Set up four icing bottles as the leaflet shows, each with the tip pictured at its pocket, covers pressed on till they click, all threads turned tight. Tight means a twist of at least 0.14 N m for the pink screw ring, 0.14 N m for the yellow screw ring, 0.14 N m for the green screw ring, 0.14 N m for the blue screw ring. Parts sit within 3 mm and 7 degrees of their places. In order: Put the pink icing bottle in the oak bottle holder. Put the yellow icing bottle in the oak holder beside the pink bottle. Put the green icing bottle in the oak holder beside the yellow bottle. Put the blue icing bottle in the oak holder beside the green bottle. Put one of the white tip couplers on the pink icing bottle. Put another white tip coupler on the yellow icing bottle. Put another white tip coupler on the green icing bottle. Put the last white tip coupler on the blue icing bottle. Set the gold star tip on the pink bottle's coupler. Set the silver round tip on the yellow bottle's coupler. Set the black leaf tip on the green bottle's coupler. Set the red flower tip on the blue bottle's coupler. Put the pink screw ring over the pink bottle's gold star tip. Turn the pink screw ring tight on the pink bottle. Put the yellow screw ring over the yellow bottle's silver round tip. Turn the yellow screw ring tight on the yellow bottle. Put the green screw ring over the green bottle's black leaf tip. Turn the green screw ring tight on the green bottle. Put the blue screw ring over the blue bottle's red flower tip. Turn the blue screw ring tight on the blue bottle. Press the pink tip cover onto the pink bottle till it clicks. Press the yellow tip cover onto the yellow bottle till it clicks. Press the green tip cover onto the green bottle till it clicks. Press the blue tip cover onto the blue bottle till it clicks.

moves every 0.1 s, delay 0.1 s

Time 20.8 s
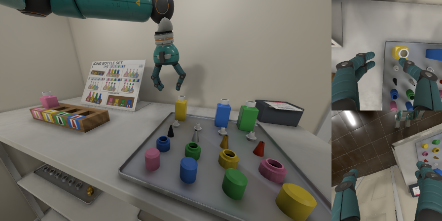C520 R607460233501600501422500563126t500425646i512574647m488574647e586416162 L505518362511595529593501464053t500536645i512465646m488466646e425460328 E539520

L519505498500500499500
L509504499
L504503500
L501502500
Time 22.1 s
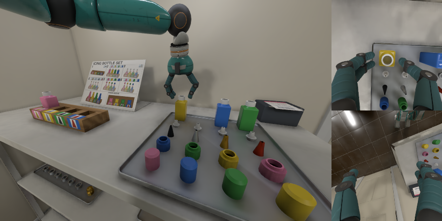C520 R607460233501600501422500563126t500425646i512574647m488574647e586416162 L515527362511595529593500464053t500536645i512465646m488466646e435466330 E539520

L500516500t500496500i500504500m500504500
L499509500500501500500t500495500i500505500m500505500
hold
L500500501500500500500t500495500i500505500m500505500
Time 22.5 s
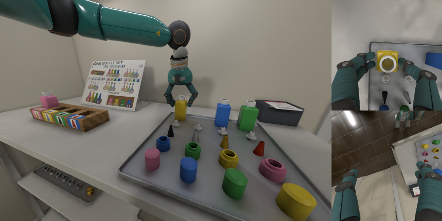C520 R607460233501600501422500563126t500425646i512574647m488574647e586416162 L515534361511595529593500463048t500533645i512468647m488468646e435469331 E539520

Lt500495500i500505500m500505500
Lt500501500i500505500
Lt500499500i500501500m500499500
Lt500493498i500504499m500504499
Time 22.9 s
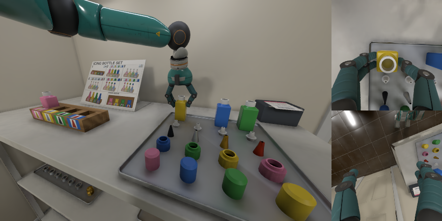C520 R607460233501600501422500563126t500425646i512574647m488574647e586416162 L515535362511595529593500464042t500532646i512472647m488472647e435469331 E539520

Lt500485497i500508498m500508498
L500498500t500482495i500512497m500512497
L497489499m500512497
L492479500t500484495i500514496m500514497
L478474501
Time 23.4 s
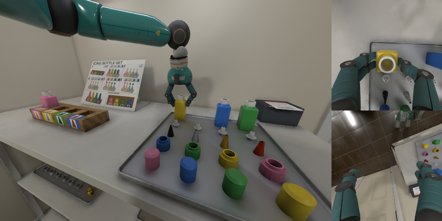C520 R607460233501600501422500563126t500425646i512574647m488574647e586416162 L514533362511595529593500463039t500528645i512472647m488472646e434468330 E539520

L463475500
L453481501
L450488501
L449494502
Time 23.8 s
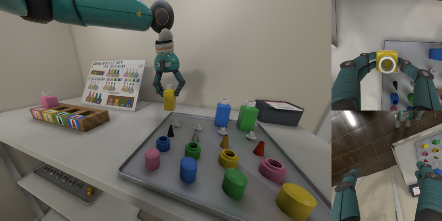C520 R607460233501600501422500563126t500425646i512574647m488574647e586416162 L500523362512595529593500464038t500528645i512473646m488473646e421462327 E539520

L449496502
L448497501
L448497501
L448497502
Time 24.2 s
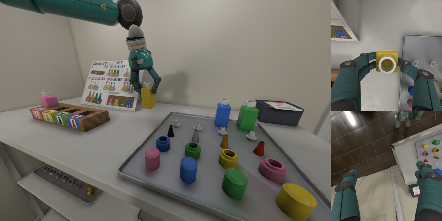C520 R607460233501600501422500563126t500425646i512574647m488574647e586416162 L478521363512595529593500464038t500528645i512473646m488473647e401456318 E539520

L449497502
L449497501
L448497501500499501500
L448497502
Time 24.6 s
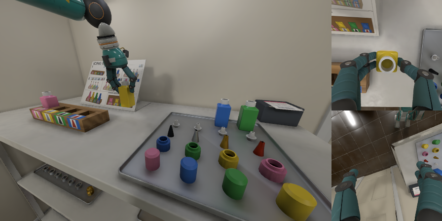C520 R607460233501600501422500563126t500425646i512574647m488574647e586416162 L455520363512595529593500464038t500528645i512473646m488473647e387449305 E539520

L449497502e481487469
L448497502e483490470
L449497502
L448497502
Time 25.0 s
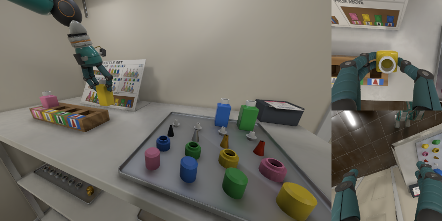C520 R607460233500600501422500563126t500425646i512574647m488574647e586416162 L432518364511595529593500464038t500528645i512473646m488473647e379443292 E539520

L448498502
L448497502
L449497502
L449498502501500500500
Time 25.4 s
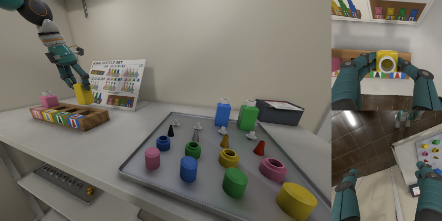C520 R607460233501600501422500563126t500425646i512574647m488574647e586416162 L409517365511595528593500464038t500528645i512473646m488473647e375439282 E539520

L450499502
L458501501
L468503500500499500500e495506496
L480503500e496506498
